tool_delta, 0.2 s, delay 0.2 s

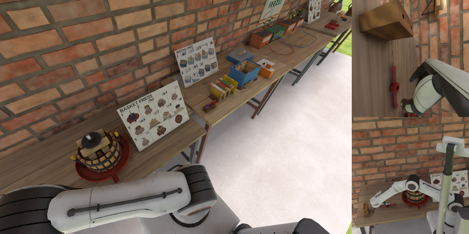R -641 778 140, 26 72 64, -93 0 37, 40, tips 21 24 177, 21 109 178, 9 62 105, -14 57 94, -30 55 85. Base. Camera 862, 0 77 63, 100 0 0

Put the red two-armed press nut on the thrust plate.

R515503520500500500494t501506500i501496500m500500500r500500500l500500499 B500500500
